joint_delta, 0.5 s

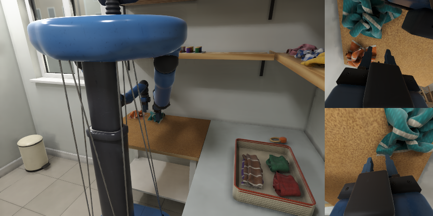R joints -23 35 57 -1 -89 -69, 606 2 829, 5 0 -100, 100 4 5, 38. L joints -10 31 72 -2 -98 -77, 633 125 880, 10 1 -99, -99 -6 -10, 38. Torso joints 690. Base. Camera -794 -468 1460, 90 28 -35, 29 -96 -2

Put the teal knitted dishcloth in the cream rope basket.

R504536379506568506497 L500500500500500500500 B500500500
